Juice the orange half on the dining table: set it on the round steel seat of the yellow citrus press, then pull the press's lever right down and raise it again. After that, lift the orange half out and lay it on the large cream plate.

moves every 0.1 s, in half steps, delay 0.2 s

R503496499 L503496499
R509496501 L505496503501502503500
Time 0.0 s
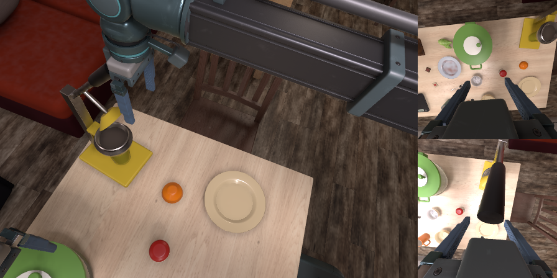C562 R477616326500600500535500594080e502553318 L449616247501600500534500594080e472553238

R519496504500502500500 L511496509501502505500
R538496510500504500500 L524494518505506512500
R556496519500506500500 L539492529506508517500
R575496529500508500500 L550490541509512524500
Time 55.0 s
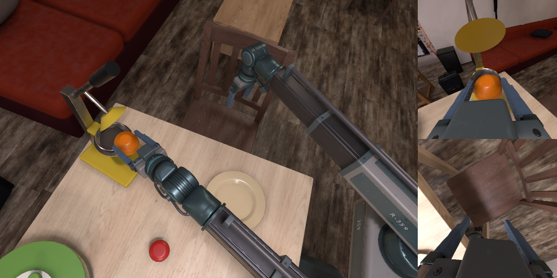C562 R552707401500600500581500558080e568644380 L465671332437542566572500569063e523644273

L599498465500526500500
L606500469498530499500
L608500470498532499500
L611500472500534500500
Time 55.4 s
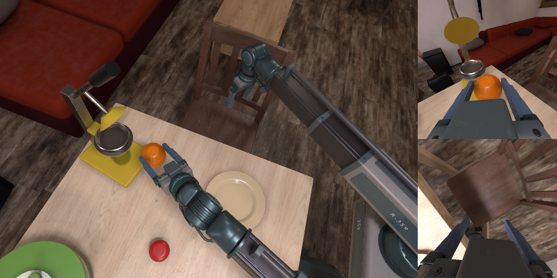C562 R552707401500600500581500558080e568644380 L489671323453543577585500552063e536644259

L614498471500534500500
L614500471500534500500
L612500470498534499500
L610500469497534501500
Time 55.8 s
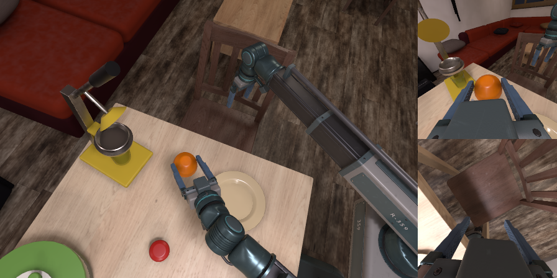C562 R552707401500600500581500558080e568644380 L513672317474543586596500529063e547644248

L613500468497534501500
L610500469498534499500
L605500470498532499500
L591500474500528500500
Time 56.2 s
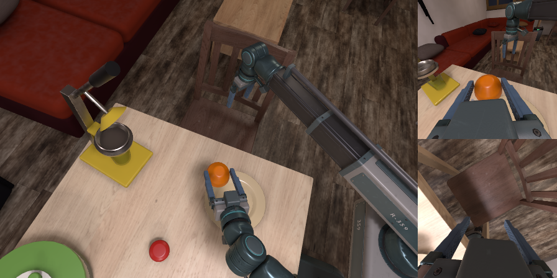C562 R552707401500600500581500558080e568644380 L534672312493544589600500508063e557644239

L572500479500522500500
L550500485500516500500
L531498490500510500500
L517498494
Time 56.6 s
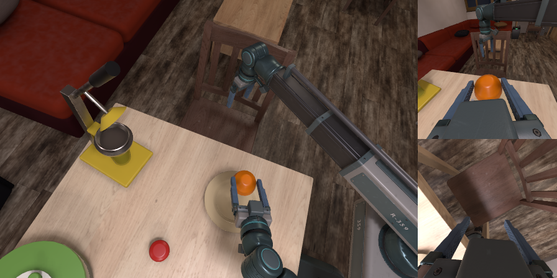C562 R552707401500600500581500558080e568644380 L550673307508545589600500490063e563644235

hold
hold
hold
hold
hold
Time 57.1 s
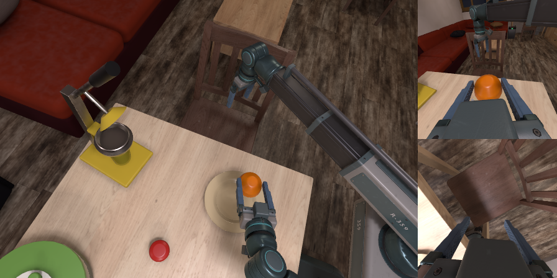C562 R552707401500600500581500558080e568644380 L552673307509545589599500489063e564644234

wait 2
R501500498 L501500498
R501508498e500512500 L501508498e497512501
R501520498e500524500 L501522498e497524501
R501532498e500536500 L501534498e497536501
R501544498e500542500 L501544498e499542502
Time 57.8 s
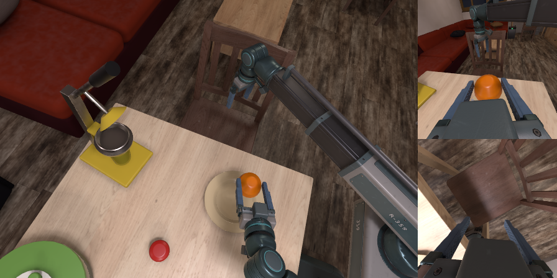C562 R552711401500600500581500558080e568647380 L551676307509545589599500489063e564647234

R501554498e500544500 L501554498e498544503
R501556498e500544500 L502556497e498544503
R501554498e500544500 L502550497e499544502
R501554498e500544500 L501548498e499544502
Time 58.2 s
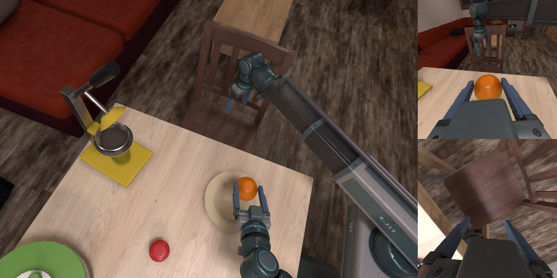C562 R552721401500600500581500558080e568656380 L552687307509547588599500489063e564656235

R501554498e500544500 L501546498e497544501
R501556498e500546500 L501548498e499546502
R501552498e500544500 L502546497e498544499
R501554498e500544500 L501546498e497544501
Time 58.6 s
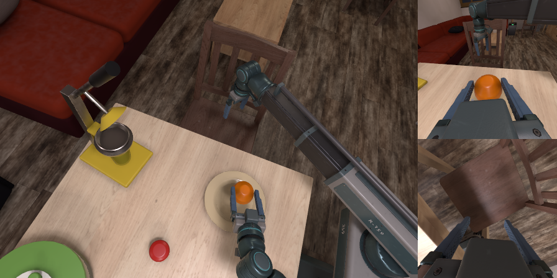C562 R552731401500600500581500558080e568666381 L552697307509547588599500489063e564666235

R501554498e500544500 L501548498e497544501
R501554498e500544500 L501550498e499544502
R501554498e500544500 L501548498e499544502
R501550498e500546500 L501544498e498546499
